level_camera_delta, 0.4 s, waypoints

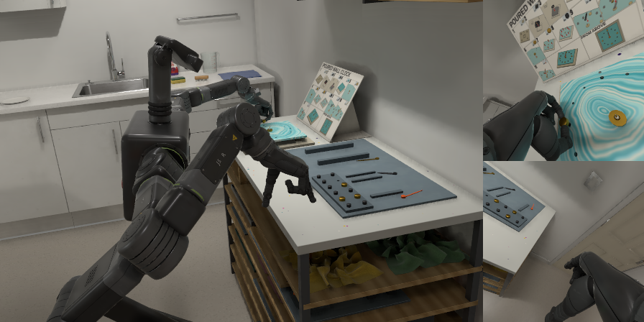R 77 459 940, 0 100 0, 100 0 9, 65, tips 15 -9 124, 15 99 126, 7 44 74, -10 40 66, -21 39 60. L 57 593 2027, 1 100 0, -81 1 -58, 6, tips 17 -32 106, 18 -61 108, 6 -45 63, -10 -43 56, -22 -42 51. Base. Camera 645, -3 36 93, 100 7 0

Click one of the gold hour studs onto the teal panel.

R500500500500500500499t500500500i500504499m500500499r500500499l500500500 L501511501500500500494t500494497i502509495m500500500r500500500l501501500 B500500500
